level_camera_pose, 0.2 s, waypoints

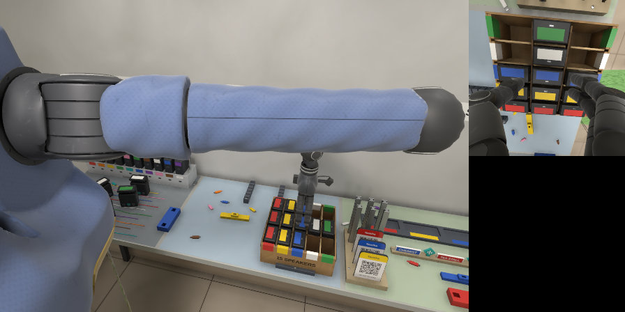R 250 762 870, 1 100 1, -25 1 -97, 86, tips 0 -55 177, 15 54 178, -15 54 178. Base. Camera 923, -1 51 86, 100 1 0
R563691467501600501475501403086t500500500i500500500m500500500 B500500500

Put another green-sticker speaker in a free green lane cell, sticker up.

R548688472500600500477500403086t500501500
